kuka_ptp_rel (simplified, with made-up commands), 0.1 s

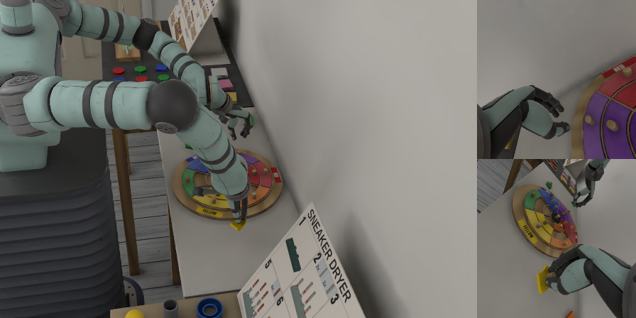R joints 104 54 -141 99 -17 3 104, 480 -229 75, 4 -19 -98, 44 89 -15, 5, tips 13 31 104, 20 50 105, 5 47 105. L joints 62 36 -71 89 57 -96 123, 552 125 67, 1 -1 -100, -92 -39 -1, 18, tips 12 -24 105, 20 -55 105, 6 -55 105. Torso joints 283. Base. Camera 244 -1246 1051, 18 78 -61, 98 -20 3

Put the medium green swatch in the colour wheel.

R: PTP_REL {A1 1.95, A2 -5.71, A3 -0.88, A4 2.42, A5 14.28, A6 -10.16, A7 4.85}
R: GRIP(0.0)
L: PTP_REL {A1 -0.17, A2 1.31, A3 0.46, A4 -1.84, A5 0.29, A6 1.25, A7 -0.48}
L: GRIP(18.0)
